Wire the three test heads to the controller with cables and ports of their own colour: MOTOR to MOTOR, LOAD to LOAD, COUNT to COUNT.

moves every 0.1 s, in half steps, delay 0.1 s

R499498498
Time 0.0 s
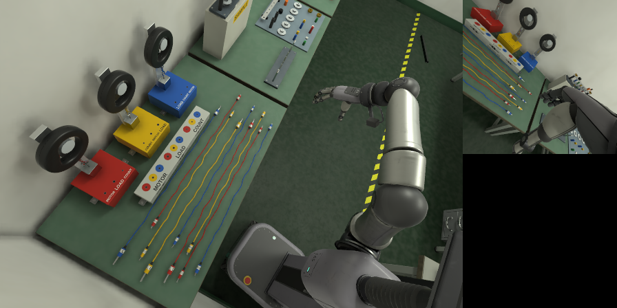C567 R604642349500600500421500562081t513490603i518589604m503590605r489590602e602601266

R499494498
R499484498e500486500
R500470497e500470500
R499452496e500454500
R499438496e502444499
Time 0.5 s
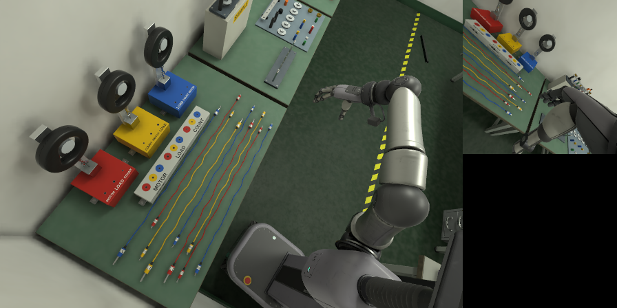C567 R604641349500600500421500562081t513490603i518589604m503590605r489590602e602599267

R497430497e502440499
R499428498e503438500
R499434498e500440500
R499438498e500440500
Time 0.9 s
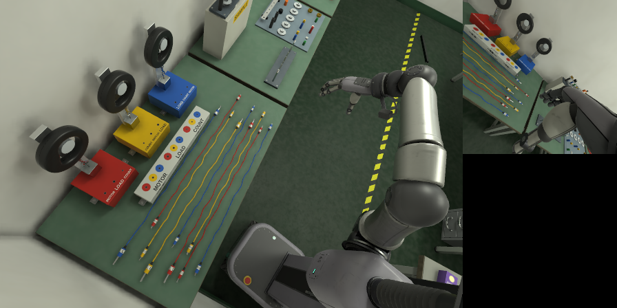C567 R604631349500600500421500562081t513490603i518589604m503590605r489590602e602590266

R499440498e500440500
R499438498e500440500
R500438497e500440500
R500440497e500440500
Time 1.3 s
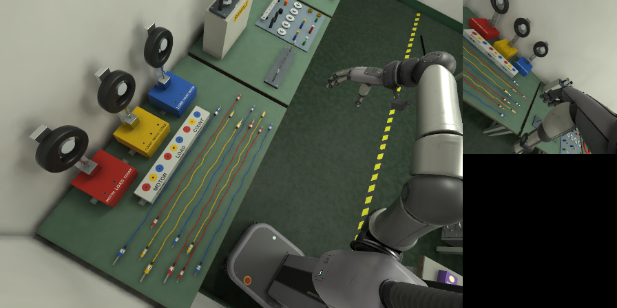C567 R604621349500600500421500562081t513490603i518589604m503590605r489590602e602581266

R499440496e500440500
R497442497e499440498
R497448497e497442500
R497462497e497452500
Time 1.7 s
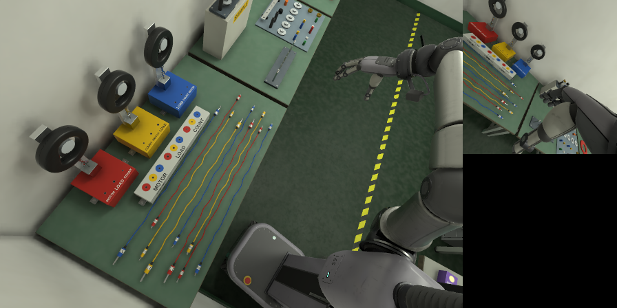C567 R604612349500600500421500562081t513490603i518589604m503590605r489590602e602572266

hold
R499490498
hold
hold
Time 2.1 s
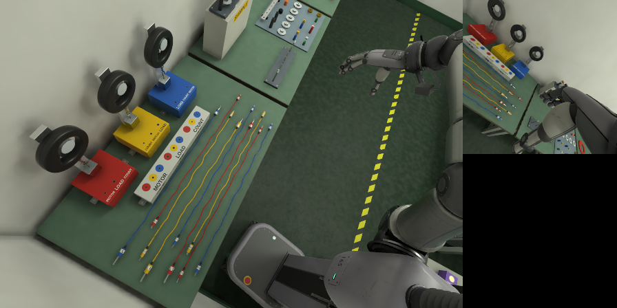C567 R604608349500600500421500562081t513490603i518589604m503590605r489590602e602566266

hold
hold
B501496504
B505488513
B509478525
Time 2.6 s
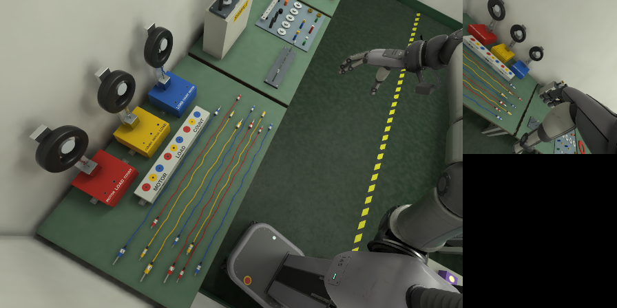C567 R604608349500600500421500562081t513490603i518589604m503590605r489590602e602566267

B514468537
B518458547
B521451555
B524445562
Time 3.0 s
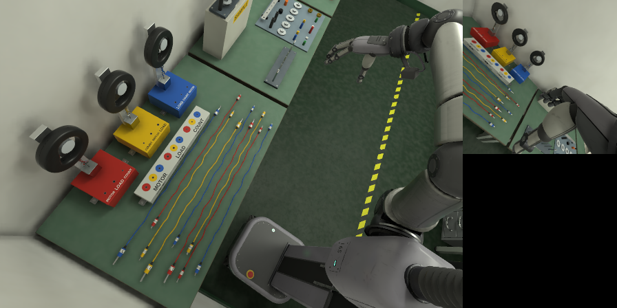C567 R593607359500600500416500554081t513490603i518589604m503590605r489590602e600566278

B527441567
B528439570
B529438572
B528438572
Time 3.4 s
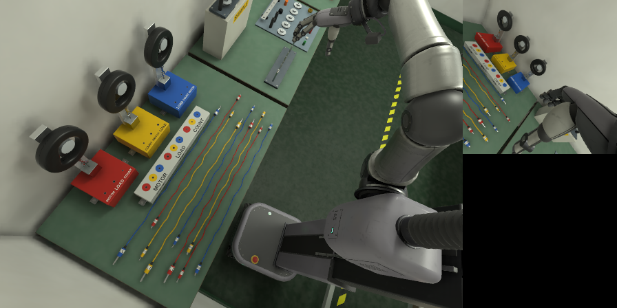C567 R572608378500600500407500536081t513490603i518589604m503590605r489590602e593566299

B527440569
B525444565
B523449558
B520456550
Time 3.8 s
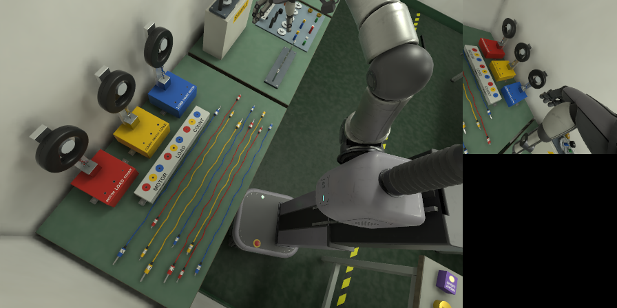C567 R544608392500600500401500517081t513490603i518589604m503590605r489590602e582566318

B516464541
B511473531
B506483520
B503493508
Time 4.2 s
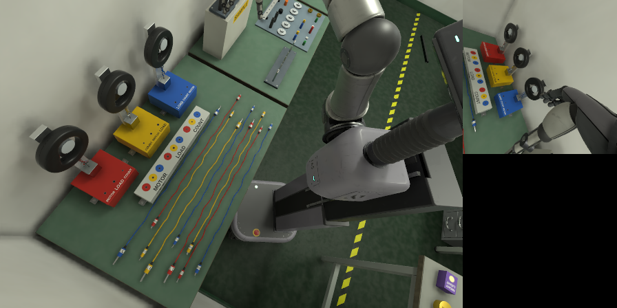C567 R526608398500600500400500504081t513490603i518589604m503590605r489590602e573566329

hold
hold
hold
hold
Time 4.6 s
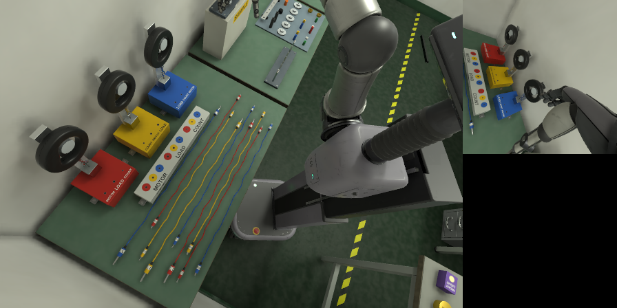C567 R524607397500600500400500503081t513490603i518589604m503590605r489590602e572566330

hold
hold
hold
E499501
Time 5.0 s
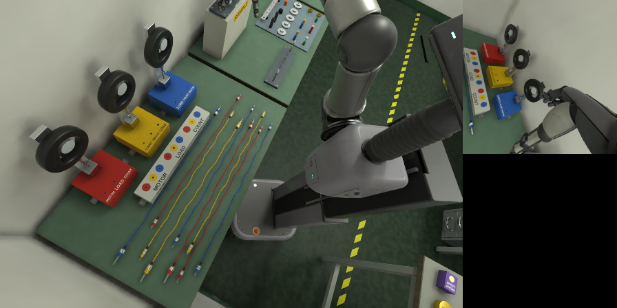C567 R524608398500600500400500503081t513490603i518589604m503590605r489590602e572566331

E489508
E476517
E471521
hold
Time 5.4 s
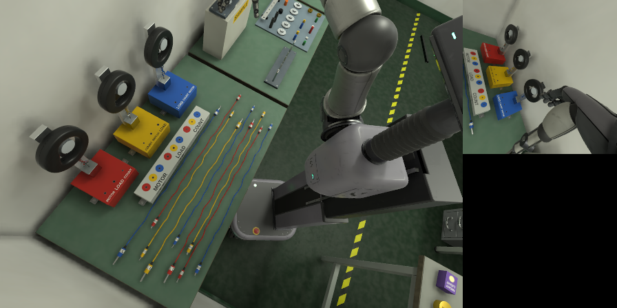C567 R524608398500600500400500503081t513490603i518589604m503590605r489590602e572566331

hold
hold
hold
hold
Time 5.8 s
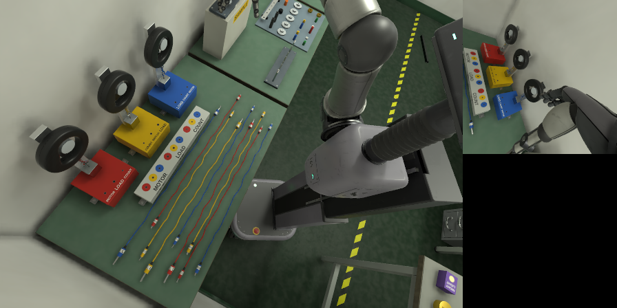C567 R524608398500600500400500503081t513490603i518589604m503590605r489590602e572566331

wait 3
Ri499500500m500489500r500496501
Ri497500500m500467492r500476499
Ri496500500m501453473r501450481
Ri496500500m502462461r502451459
Rm502482467r503473456
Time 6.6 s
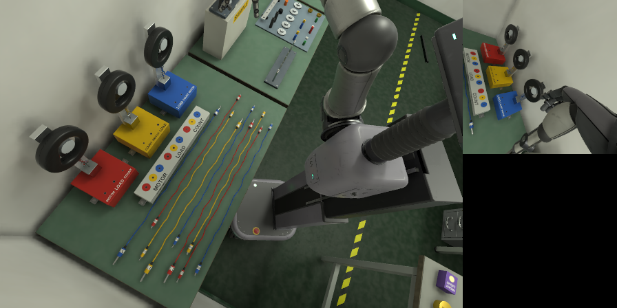C567 R524608398500600500400500503070t513490603i515589604m504555595r489561599e572566331

Rm501495483r501494473
Rr500499493
Rr500500498
R507506495498498498500t500506501i500491500
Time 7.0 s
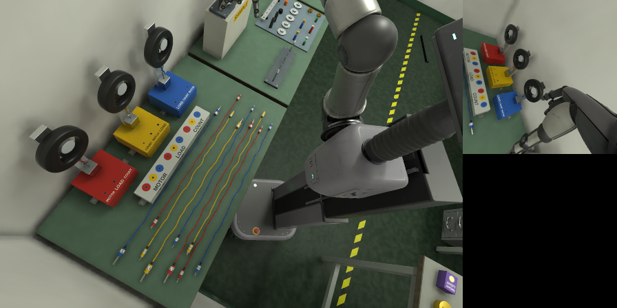C567 R524608398500600500400500503061t513489603i513589604m505536563r492533557e572566331

R520520487491496495500t500510499i500484492
R539542477485490492500t500512494i500485488
R561568466476484488500t500513488i500490488
R578588457469480483500t500511488i501491494e513492518
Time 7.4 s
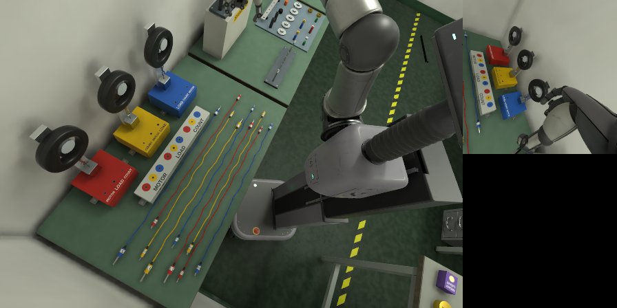C567 R527611396503600495400503500039t513502601i513571595m505536563r492534556e573565331

R589600449463478482500t500511492i501490498e508494525
R594606446460476480500t501510497i502489500e486504527
R596608444460474480500t501510499i500495500e477510534
R594608444460472478500i500499500e475512545
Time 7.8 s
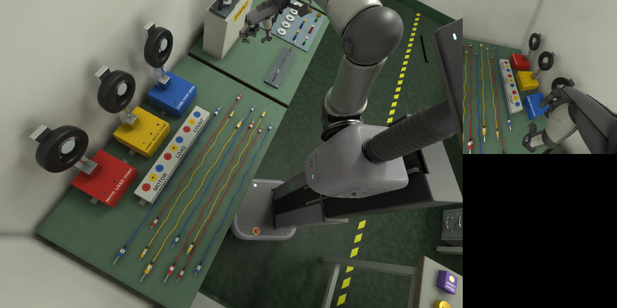C567 R541627389514596477401511487019t513516591i514559592m505536563r492534556e574564334

R588602447462470478500t500507498i501492497m500500498r500500498e479510556
R581594450462466480500t500499500i500498500m500500499r500500499e480512564
R572584456466462481500t500501500e478514564
R558572460469458485500t501503499i501496499e478518562
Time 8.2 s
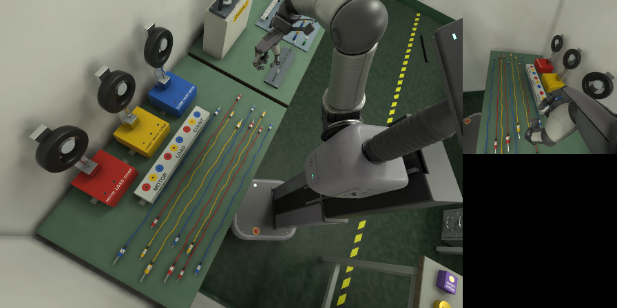C567 R555643381529588462407517468012t514521590i515555591m505536561r492534555e571566342

R543556467474456488500t502514495i503487494m500500498r500500498e478520552
R528540475478452491500t500500501i499502500m500500501r500500501e479520542
R513524482483450495500i498507503r500500501e481518530
R502510489488448498500t499493502e483516521
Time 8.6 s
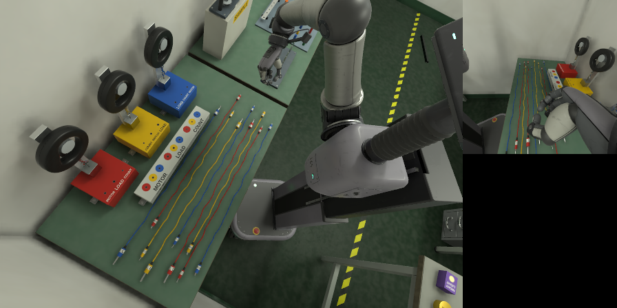C567 R563651376544580459418516445004t515527589i516551590m505536561r492534555e567569350

R493500495490448502500e486512514
R488494500490448504500t500499500
R488494502489448506500
R488496504487448506500
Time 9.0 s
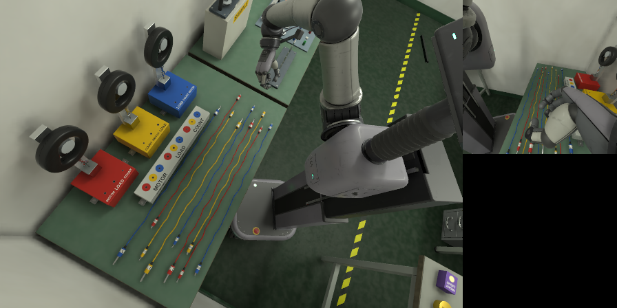C567 R562652375554578468437512423011t514522590i514557592m505536562r492534555e565571353

R493498507483450509500
R495502509481450509500
R500506510479452510500
R504510512477452510500
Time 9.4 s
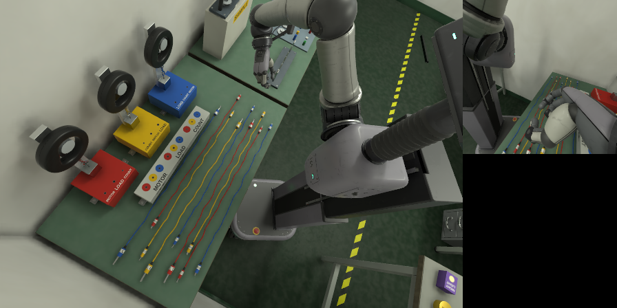C567 R561652377558578476460502409011t514523591i514557592m505536562r492534555e564572357

R508514513475454510500
R511518516473454510500
R513522518473456510500
R511528520473454510500
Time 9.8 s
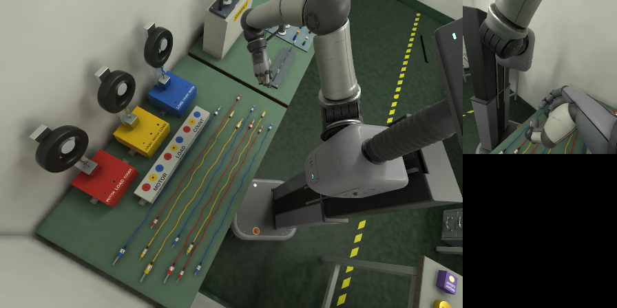C567 R562654380560578481484488402011t514523591i514557592m505536562r492534555e564575363

R508538523477454510500
R500548524482452511500
R488560528488450512500e468546528
R479572532494450513500e461550519
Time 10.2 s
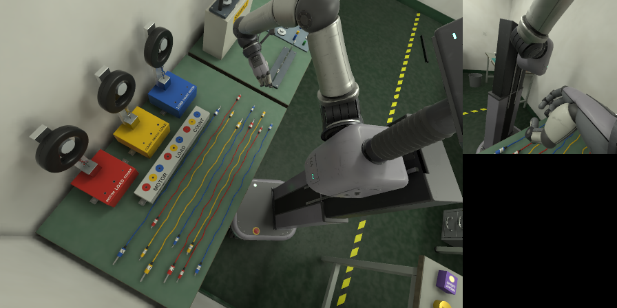C567 R563660384559579486509476403011t514523591i514557592m505536562r492534555e562580369

R467586536503450516500e455556511
R458596537511452516500e452558504
R450604539519454519500e449560496
R443608538526456520500
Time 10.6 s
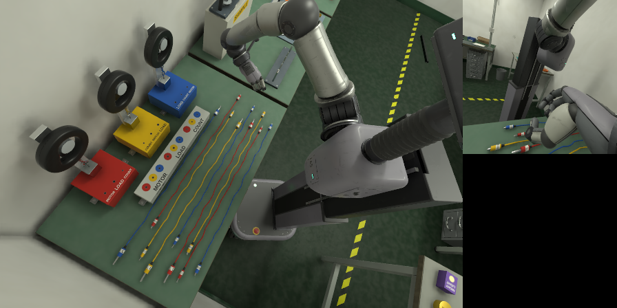C567 R558674390555584502536479409011t514523591i514557592m505536562r492534555e556588372

R439612538528458522500
R439614536528458522500
R445616535525456518500
R455614532521454515500
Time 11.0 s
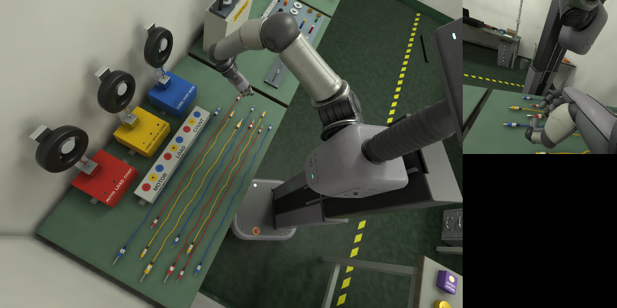C567 R548691397543587525557496418011t514523591i514557592m505536562r492534555e548598370

R470610527513450508500e457582473
R485600521508450501500
R496586513503454495500
R503568508501462492500
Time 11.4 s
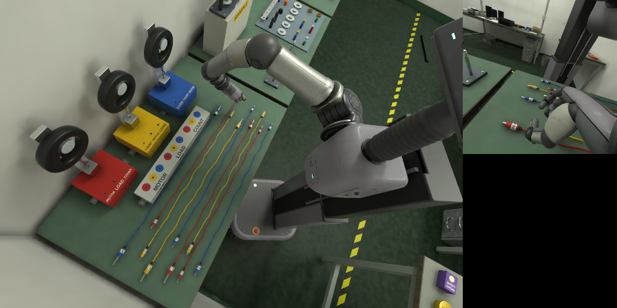C567 R543708402531586541576503435011t514523591i514557592m505536562r492534555e541611367

R505548505499470494500
R505532503499480496500
hold
hold
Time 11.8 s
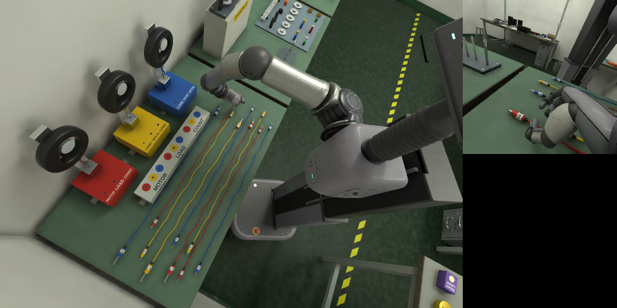C567 R543716403527585546585500448011t514523591i514557592m505536562r492534555e538619364

hold
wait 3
R502496498
R503496495
hold
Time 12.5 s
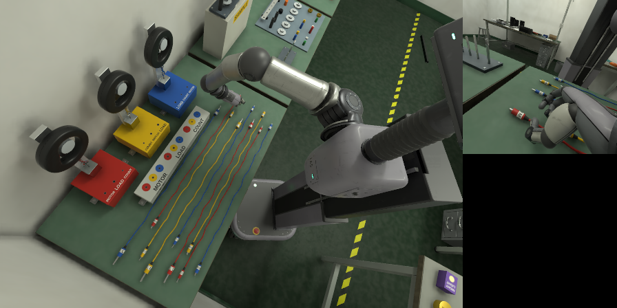C567 R543717403527585546586500449011t514523591i514557592m505536562r492534555e538620364

hold
hold
R512512512500498500500
R522526525500494498500
R528538534e512532535
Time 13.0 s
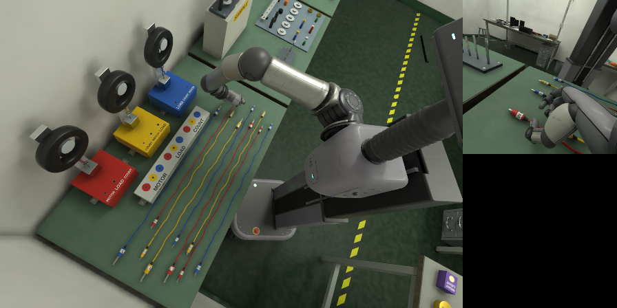C567 R544717403527585546586501449011t514523591i514557592m505536562r492534555e538619364

R526540532498494500500
R520536525
R515530516
R507520507500498500500
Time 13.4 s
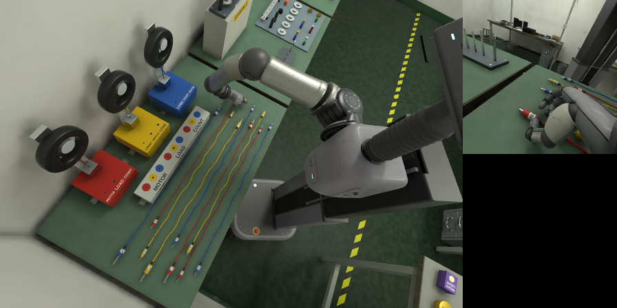C567 R547723408526585546588500452011t514523591i514557592m505536562r492534555e539624369

hold
R502504500
hold
hold
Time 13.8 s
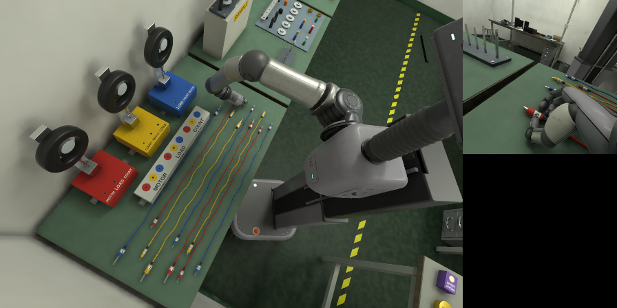C567 R548725409526585546588499452011t514523591i514557592m505536562r492534555e540627370

Rt500503500i500496500
R502498500t500505500i501495500
Ri501495500
Ri501495500
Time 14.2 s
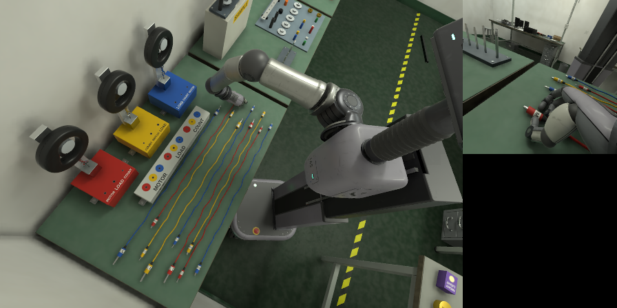C567 R548726409525585546588500453008t515525591i515554592m505536562r492534555e540627370

Ri500495500
Rt500502500i500495500
Rt500499499i500498499
R500498498t500504498i501494497m500500498r500500499
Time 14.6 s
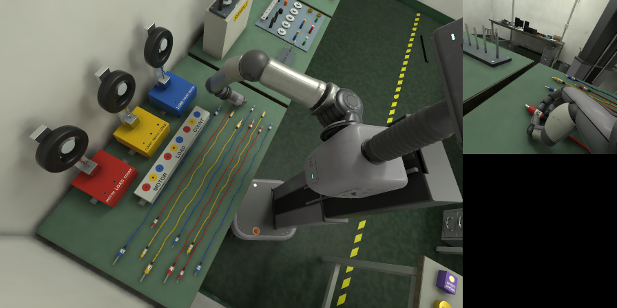C567 R548725410525585546588499453003t514527591i515549592m505536562r492534555e540627370

Rt501508496i502491495m500500497r500500497
Rt501509496i502491495
Rt501509496m500500497r500500498
Ri501492495r500500498
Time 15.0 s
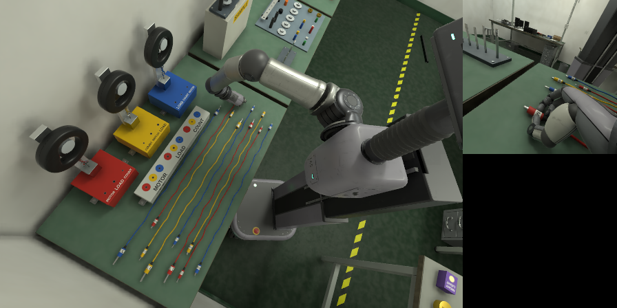C567 R548725410525585546588499453001t514527590i516547591m505536560r492534553e540627370

Rm500500497r500500498
R502494498r500500498
R502476498
R499452496500502502500m500500497r500500498
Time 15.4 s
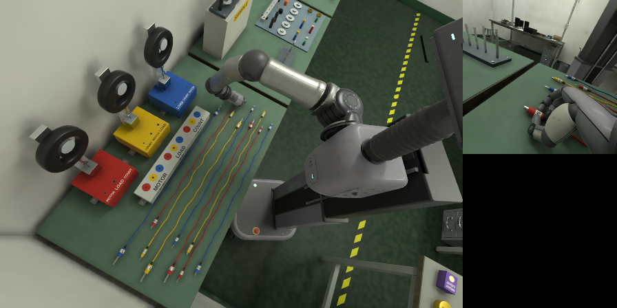C567 R548725410525585546588499453001t514528590i516547591m505536557r492534551e540627370

R495422493496506511500
R492402487491512520500e537384528
R486390474487518531500m500501499r500501499e555366536
R479388459486522539500
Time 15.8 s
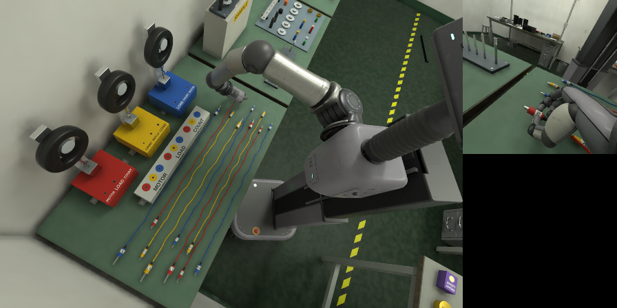C567 R547716409523587544587502450001t514528590i516547591m505536554r492534549e541616371

R466400439489522544500
R454418416492522548500m500501499r500501499
R443436400496520549500
R437448387500518549500
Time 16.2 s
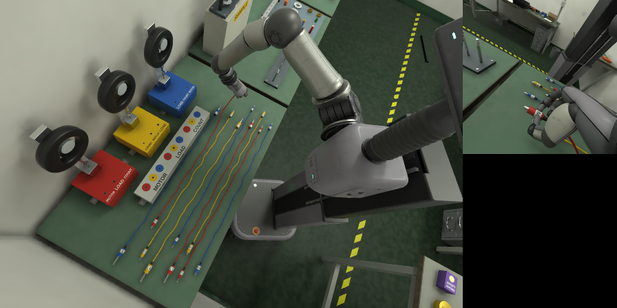C567 R542701401507593537579518441002t514528590i516547591m505538553r492535548e551595373

R432458382502518550500
R429462378502516550500
R425468377502516550500
R421472375500514551500e516458447
